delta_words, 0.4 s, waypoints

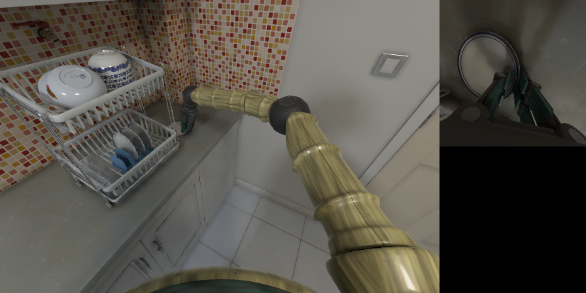R -185 609 822, -24 96 13, 84 27 -47, 18. Base. Camera 1495, 0 67 74, 100 0 0

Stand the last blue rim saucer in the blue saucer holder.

R left 6 up 29 away 9 tipnear 1 tipright 1 close 18 B500500500
